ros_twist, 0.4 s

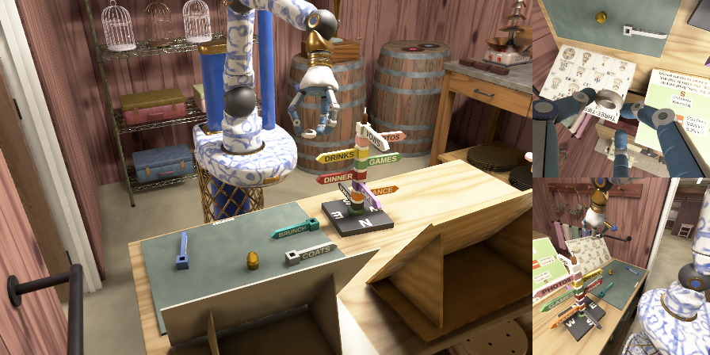R 542 32 359, 44 -26 -86, 41 91 -7, 44, tips 0 -43 147, 4 4 144, -36 20 147. Base. Camera 1335 -412 731, -82 32 -48, 38 92 -4

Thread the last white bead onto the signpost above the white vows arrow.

twist: {linear: {x: -0.080, y: 0.223, z: 0.052}, angular: {x: 0.00, y: 0.00, z: 0.00}}
gripper: {position: 0.040}
thumb: {thumb_x: 0.000, thumb_y: 0.000, thumb_z: 0.000}
index: {index_x: 0.000, index_y: 0.000, index_z: 0.000}
middle: {middle_x: 0.000, middle_y: 0.000, middle_z: 0.000}
cmd_vel: {linear: {x: 0.000, y: 0.000}, angular: {z: 0.000}}
